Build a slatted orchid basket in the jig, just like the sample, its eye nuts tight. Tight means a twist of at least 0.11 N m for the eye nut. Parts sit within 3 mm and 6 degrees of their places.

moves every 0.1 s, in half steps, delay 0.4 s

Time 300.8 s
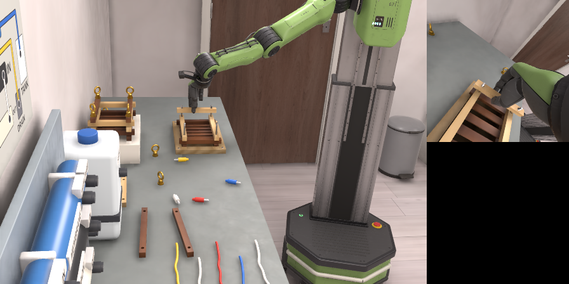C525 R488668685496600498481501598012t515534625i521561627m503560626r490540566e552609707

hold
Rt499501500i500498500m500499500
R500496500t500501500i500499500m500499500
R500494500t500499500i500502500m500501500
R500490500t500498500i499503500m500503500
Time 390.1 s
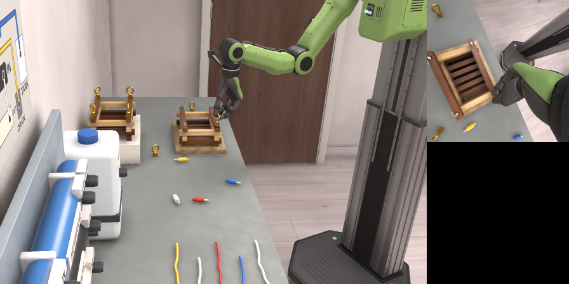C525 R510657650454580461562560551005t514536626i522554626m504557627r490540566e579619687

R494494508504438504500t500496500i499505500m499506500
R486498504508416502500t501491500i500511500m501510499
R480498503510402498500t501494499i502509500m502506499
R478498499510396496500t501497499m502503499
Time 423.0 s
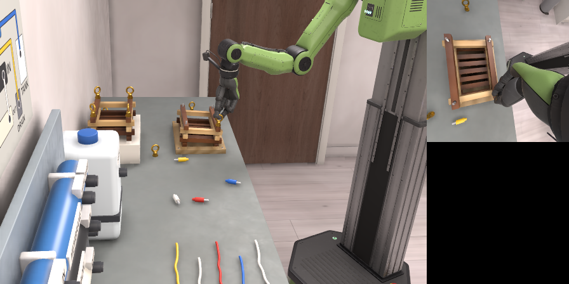C525 R510658650462580453548560563000t509538624i522549624m505552624r490540566e579619688

hold
R506496498500494500500t503502500i500498499m499502501
R506492500500490500500t501501500i500499500m500501500
R510488504498486504500t500499500i500501500
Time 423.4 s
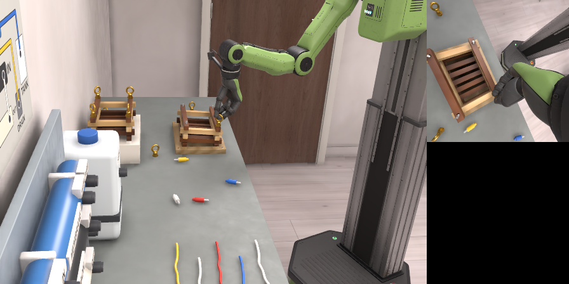C525 R510658650454580461562560551000t509538624i522549624m505552624r490540566e580619687

R510484508498480506500t499498500i500503501m500500499
R506486508500460506500t499496499i500504500m500500498
R496490506504436504500t500496500i500505500m500501499
R486498504508414500500t503491500i501513501m500510501
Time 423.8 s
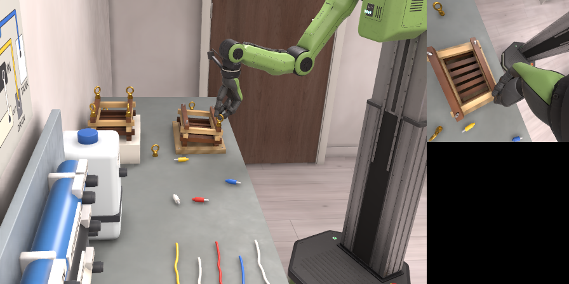C525 R510658650455580459559561553000t510537625i522548624m505556626r490540566e580619687

R478498503510402498500t504493500i501513501
R478498499510396496500t504496500m501507500
R480498497508394494500i501504501
R482498492506394494500t502500500
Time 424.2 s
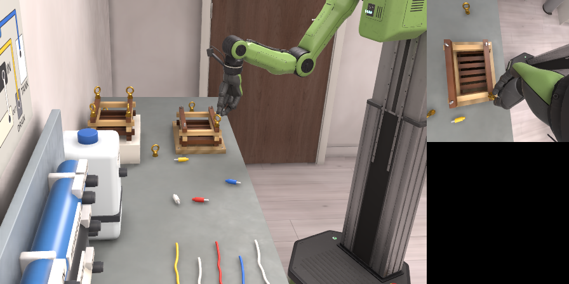C525 R512655651469579447535561571007t509533624i522553624m505557625r490540566e581621690

R484498488504394496500i501501500
R486500486502392496500
R490500484500390496500
R494500482500390494500
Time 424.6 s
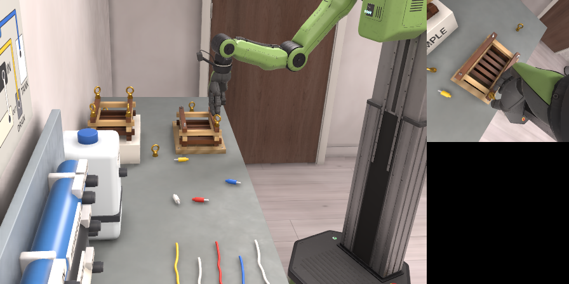C525 R509655650515583446477556580024t514527624i523566625m506566625r490540566e574616690

R495500480498388496500
R499500480498388498500
R506500482496386498500
R510498484496386500500
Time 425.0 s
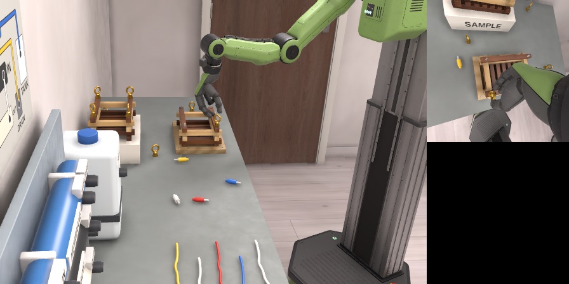C525 R507655648552582475429557540024t515527624i524566625m506566625r490540566e567608687

R514498484496384500500
R518500486498384498500
R518500490498386498500
R520500491498386498500
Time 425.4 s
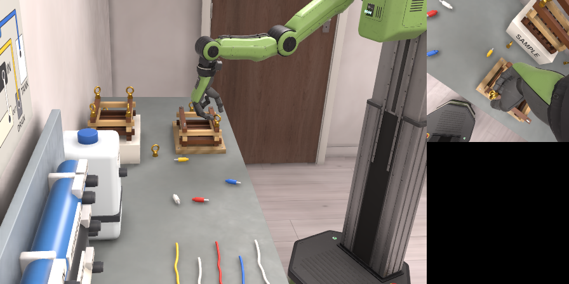C525 R508655646556580521424559475024t515527624i524566625m506566625r490540566e562600681

R520500497498386498500
R520500503496386498500
R520498507496386500500
R518500512496388502500
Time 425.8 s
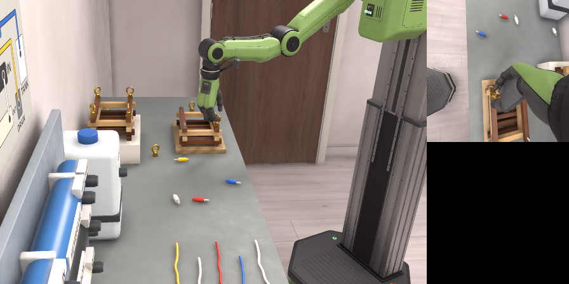C525 R510655645523581554469559425024t515527624i524566625m506566625r490540566e564599677

R514500514496390502500
R510500518496392504500
R507500520498394504500
R505502522498394506500
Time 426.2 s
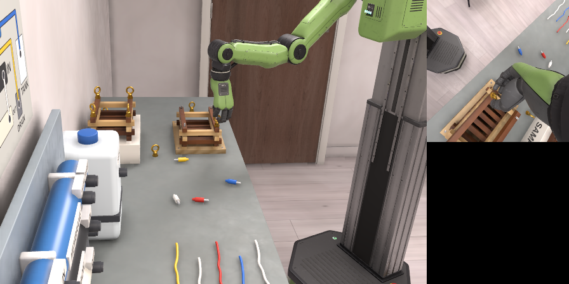C525 R512655646476583551535556425024t515527624i524566625m506566625r490540566e570606676

R501502522500396508500
R494506516502410506500
R488510512504428504500
R486514506504452502500
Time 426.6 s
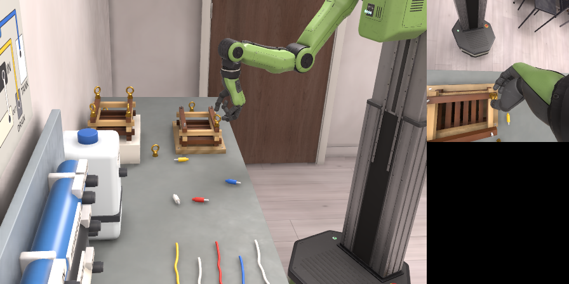C525 R514655648445582516577557470024t515527624i524566625m506566625r490540566e578614680

R488514502502470500500
R492508498502486500500
hold
R498500500500500500500
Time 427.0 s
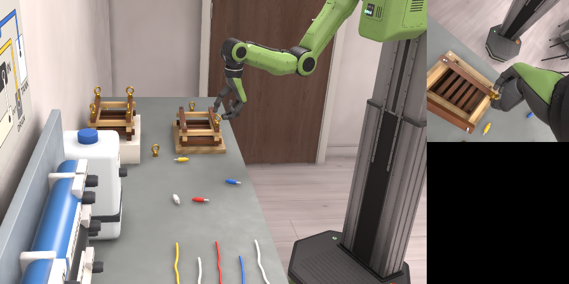C525 R512656650443580482578560519024t515527624i524566625m506566625r490540566e581618684

hold
hold
R502498500500504500500
R504496502500508500500
R508490502498512502500
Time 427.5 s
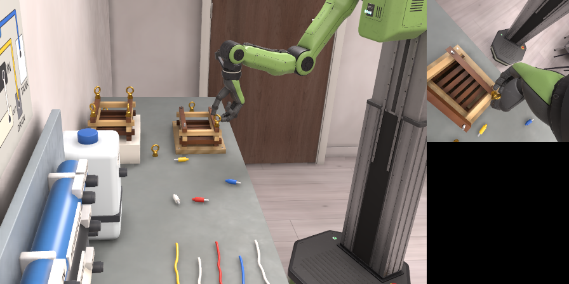C525 R511658649445580477576560527024t515527624i524566625m506566625r490540566e580618685

R512486502496520502500
R512488496498540498500
R508494490500562494500
R502496484500584492500
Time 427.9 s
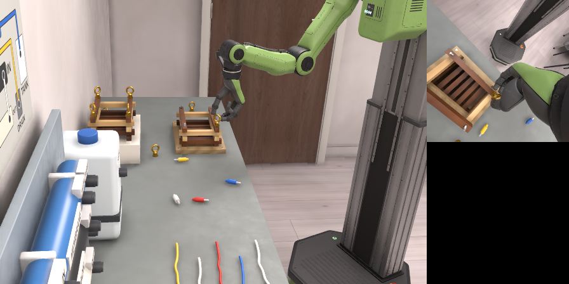C525 R511657650444580479577560524024t515527624i524566625m506566625r490540566e580618685

R497498480502596494500
R495498480502602494500
R493498480502604496500
R492500482504606496500
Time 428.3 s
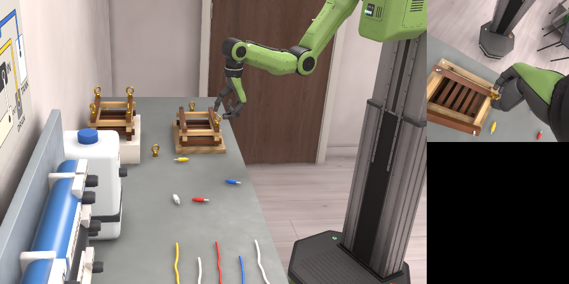C525 R513655649441581499581559495024t515527624i524566625m506566625r490540566e580618683

R490500484504606496500
R488500486504606498500
R486500490504606500500
R486504496504594500500
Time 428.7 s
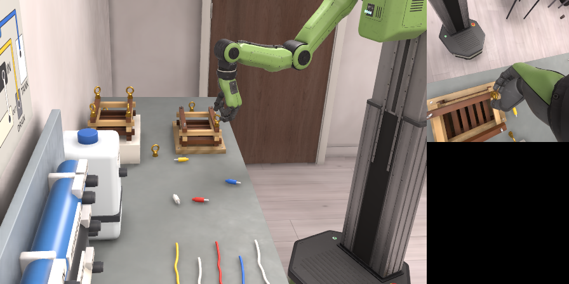C525 R512655647460583539558556441024t515527624i524566625m506566625r490540566e575611678

R490508502502576502500
R496512506502552502500
R500514508502534502500
R502510506500516500500
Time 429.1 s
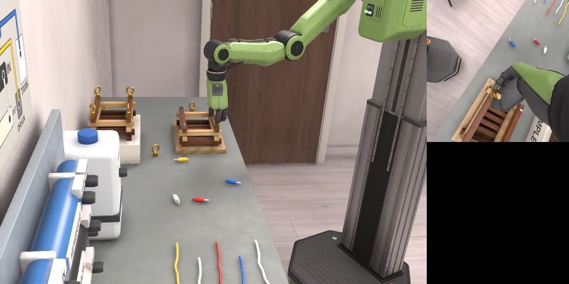C525 R511655646500581558503558419024t515527624i524566625m506566625r490540566e568603676

hold
R500500500500500500500
hold
hold
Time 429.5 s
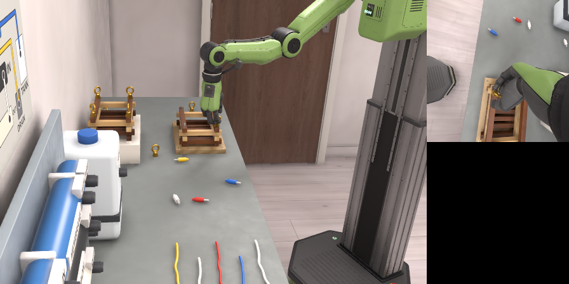C525 R511658647520580556474560424024t515527624i524566625m506566625r490540566e565601677

Rt501507500i497493500m498492500
Rt501512500i498493500m498492501
Rt501510500i498493500m498492501
Ri499493499m499492500
Rt500505499i499493499m499491499
Rt500507498i500493499m500489497
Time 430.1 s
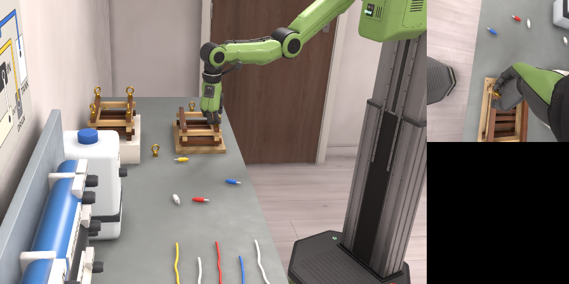C525 R511658647521580556474560424020t515529624i523564625m506564625r490540566e565601677

Rt500511497i500493499
Rt500514496i500493499
R500500506t500518494i500492498
Rt500520493i499489497
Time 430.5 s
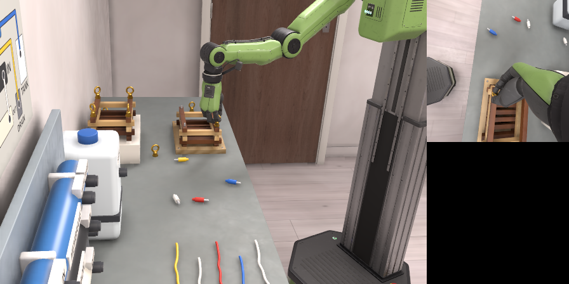C525 R511658647520580556474559424008t516536625i521558626m503559628r490540566e565601677

hold
hold
R498502508500520500500
R494502508502546502500
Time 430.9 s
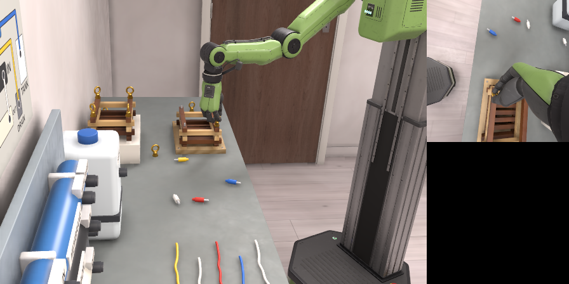C525 R511658646520581556474559424006t516536625i522557627m502558628r490540566e565601677

R492504510502574500500
R490502514504596500500
R490502516504608500500
R492504518504610500500
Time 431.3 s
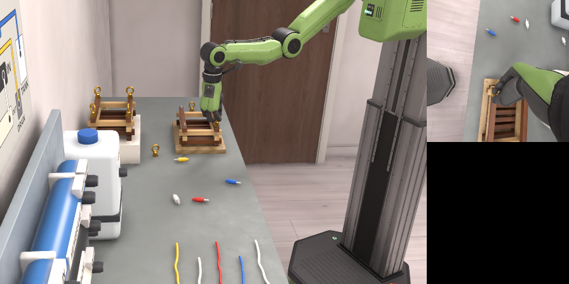C525 R511658646523581554470559425005t515537625i521556627m502558628r490540566e565601677

R497504520504610500500
R501502520504610502500
R505502520502610502500
R506504518502608502500
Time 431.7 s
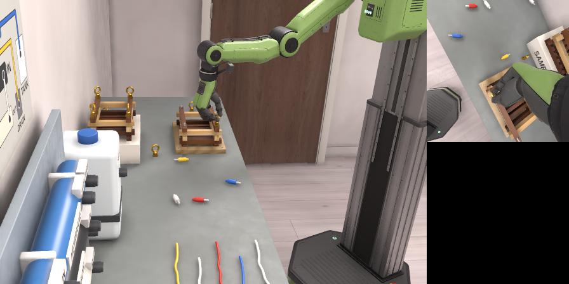C525 R509658646550581531431559459005t515537625i521556627m502558628r490540566e564601680

R508504518500606502500
R510502516500606502500
R512502512498606502500t497504499
R514504510498604502500t497507498
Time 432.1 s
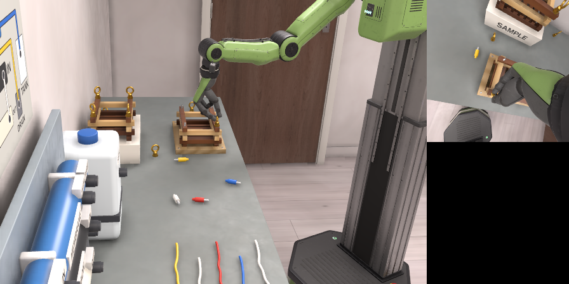C525 R509658647556582487421558521005t515537625i521556627m502558628r490540566e566606685

R516502506496602500500t497511496i499491497m501493497
R516502502496602500500t498517494i499496499
R516502498496602500500t499521491i500498499
R514502496496600500500t499524489
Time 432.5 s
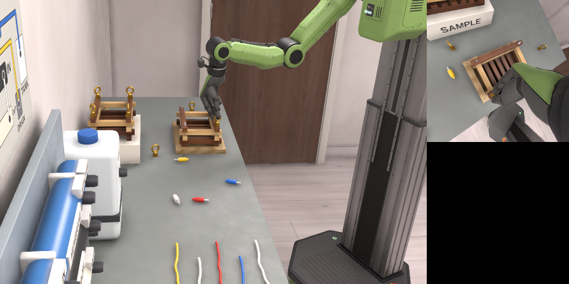C525 R508658649529583452457556570005t515535626i521555627m502556628r490540566e571613689

R512502496496582500500
R510502496496562498500
R506504496498534498500
hold
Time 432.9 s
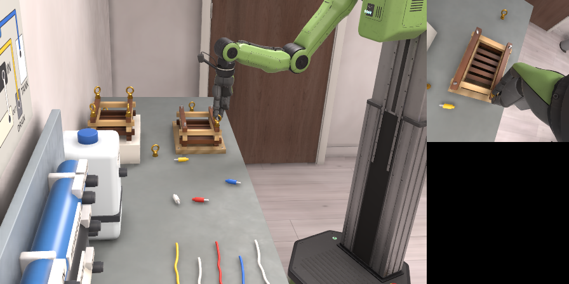C525 R509658650487581443515558580005t515535625i521554626m502556628r490540566e577618690

R502506498500502500500
hold
hold
R502504498500494500500t497502500i500496498m501494497
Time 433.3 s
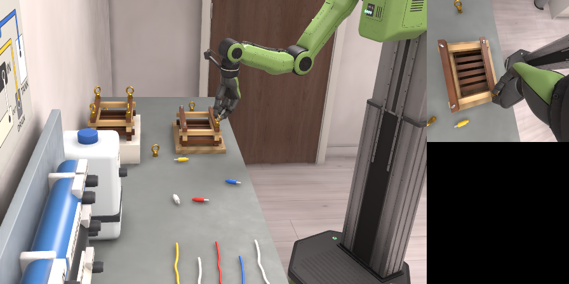C525 R510658650462580453549560563005t515537624i522556627m502558628r490540566e579619688

R502502500500490500500t499501500i500499499m500498499
R504494504500486502500t500500499i500501500m500501500
R506486508500478506500t500500499i499503501m499504501
R502488508502458504500t500498500i499504501m499506501
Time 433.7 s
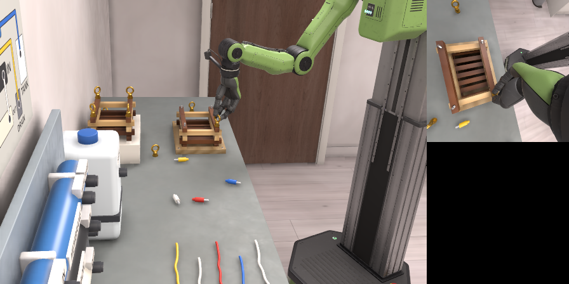C525 R510658650462580454550560562005t515537624i522556627m502558628r490540566e579619688

R492492506504436502500t500496500i499505500m499506500
R484496502508416498500t500492500i501511499m501509498
R480498499508404496500t500495500i502508499m503506498
R478498495508396496500t500497500i502504499m504503498
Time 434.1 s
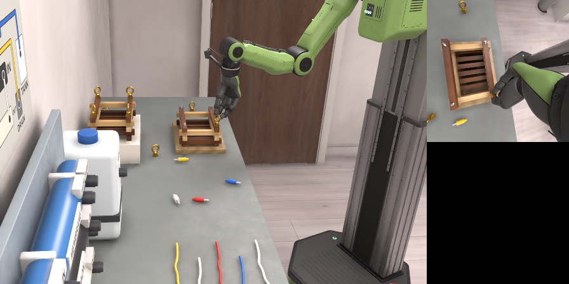C525 R511656651465579450543561567007t515535624i522557627m502558628r490540566e580620689

R480498493506394496500m503500499
R484500488504392496500i501500500
R488500486502392494500i501500500
R490500484500392494500
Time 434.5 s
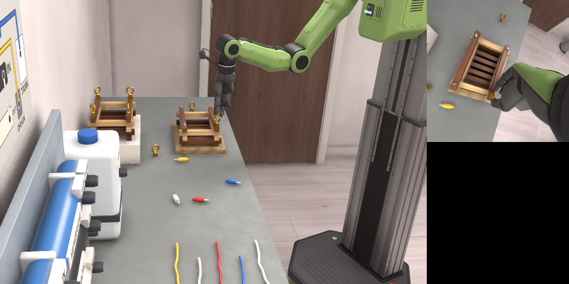C525 R510656651498582443499557582023t515528624i522566626m503567626r490540566e576617690

R492500482500392496500
R495500480498390496500
R501500480498388496500
R506500482496388498500
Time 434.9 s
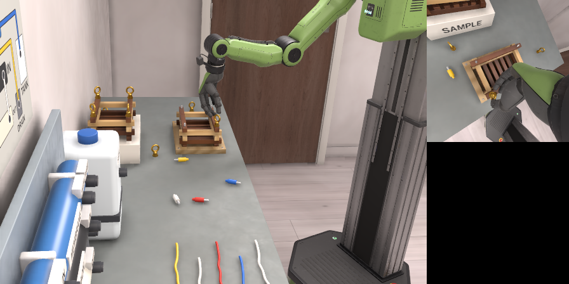C525 R508656649541583461443556560024t515528624i523567626m506567625r490540566e568610688

R510500484496390500500
R512502488496404502500
R514508494498422500500
R514514500500446498500
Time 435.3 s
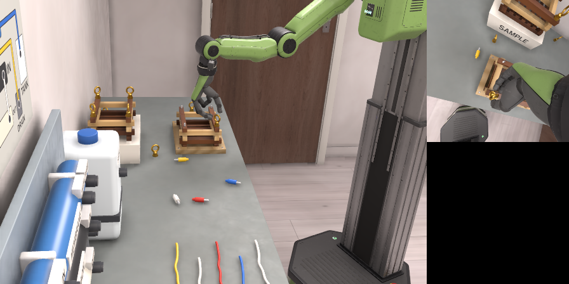C525 R507656647559581503419559501024t515528624i524566625m506567625r490540566e563601682

R512514504500468498500
R508510504500484500500
hold
hold
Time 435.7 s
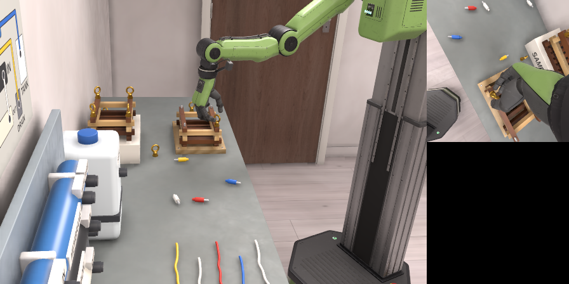C525 R509656646544581539438559447024t515528624i524566625m506567625r490540566e563599679

hold
hold
Rt501513500i498493500m498491500
hold
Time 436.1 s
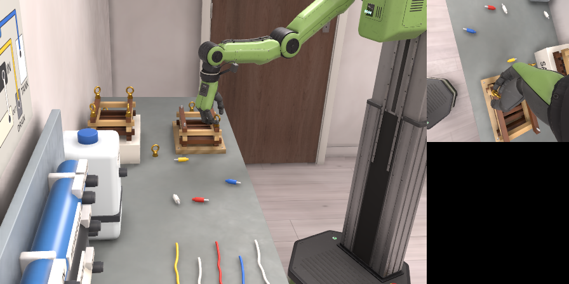C525 R510658647537581545448559438024t515528624i524566625m506567625r490540566e565601679

Ri498493500m499490499
Rt501506499i499493499m500489497
Rt501509498i499493499m500488496
Rt501513496i499493499
Rt501518494i499493499
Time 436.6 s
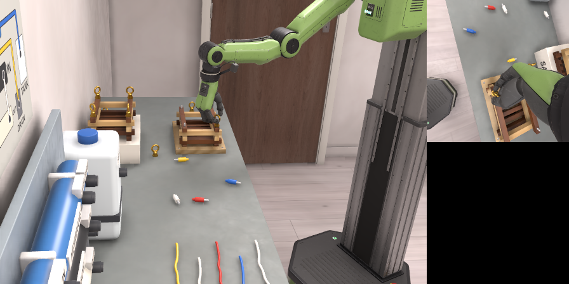C525 R510658647538581545448559438010t516537624i522561626m504561626r490540566e565601679

Rt501521492i499492499
Rt501524491i500490498
Rt501525490i500490497
hold
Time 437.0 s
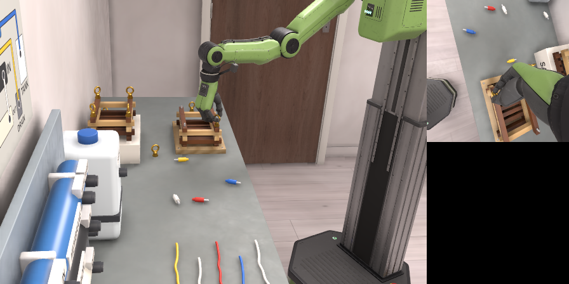C525 R510658646537581545448559438006t516536625i521558626m503558626r490540566e565601679

hold
R500502506502520498500
R498502508502546498500
R496502510504576498500
R494502514504602498500
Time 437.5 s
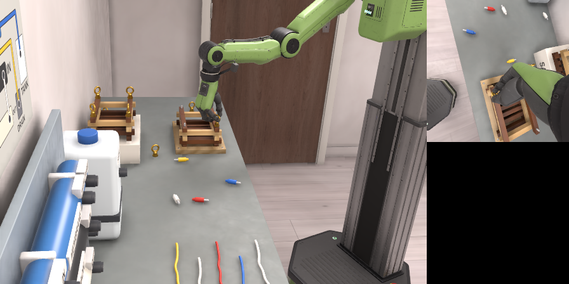C525 R510658646537581545447558438005t516538625i521558627m503558626r490540566e565601679

R496502516504614500500t497505498
R498502516504616502500t498508497
R502502518502616502500t498512495
R504500518502612504500t500520492i500496499
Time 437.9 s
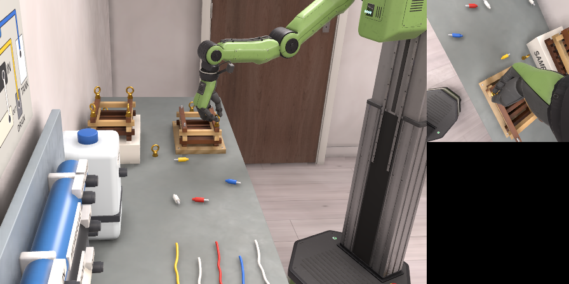C525 R510658646549581532431559457005t516538625i521558627m503558626r490540566e564601680

R506500514500596502500t502526489
R508502510500578502500t504531486m501490495
R508504508500570500500
R510506508500568500500
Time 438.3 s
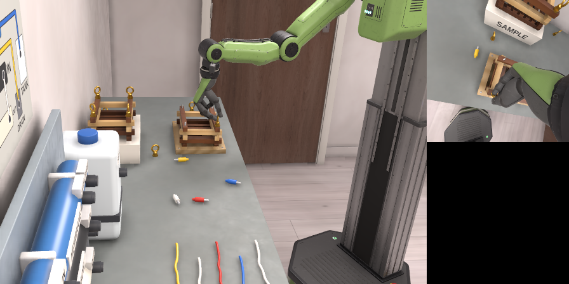C525 R509658647556582487421558522006t513534625i521553626m503558626r490540566e566606685

R510508508500568500500
R512512506498566498500t498502501i500497499
R512512502498556498500
R512512500498544498500
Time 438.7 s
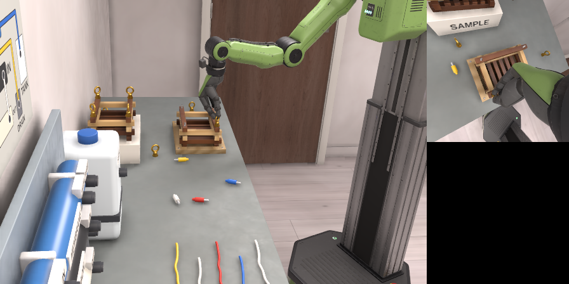C525 R508657648536583457447556563004t514538624i521552626m503562627r490540566e570612688

R508510496500534498500t500508499m501490496
R506510496500526498500t501511498m500493497
R504508498500516500500t501511498
hold
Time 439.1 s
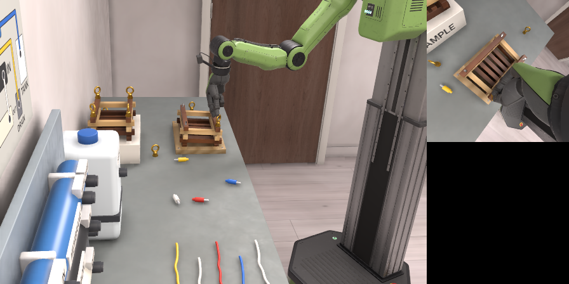C525 R509657650512582444479557579002t513538625i521550625m503560626r490540566e573615690

hold
hold
Rt501506499m500497499
Rt501500500m500499500
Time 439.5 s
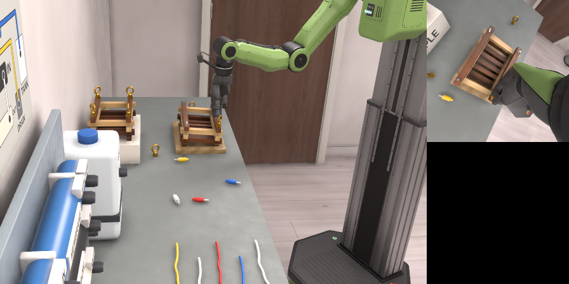C525 R509657649501582442494558582003t511535626i521548625m503557625r490540566e575616690

Rt500498500i500502500m500502500
R502508498t500497500i500503500m500503500
Rt498496500i500505501m499504500
Rt499491499i500510501m500508500
Rt500488497i501514500m501514499
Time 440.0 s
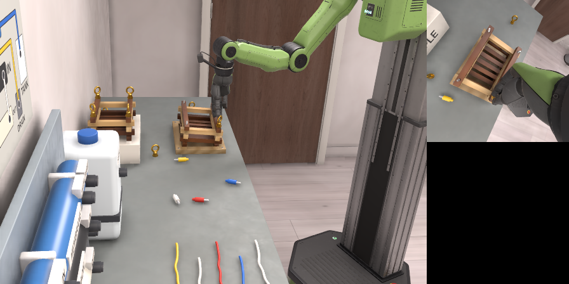C525 R509657649501582442495558582004t512534627i521548625m503557626r490540566e575617690

Rm503511499
Rt502499498i502507500m503504499
Rt501503500m502496500
Rm501492500
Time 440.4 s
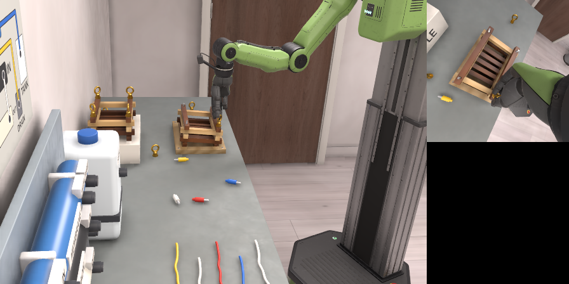C525 R509658649501582442495558582019t513528626i521556625m503566626r490540566e575617690

Rt501503500
Rt501502500
hold
hold
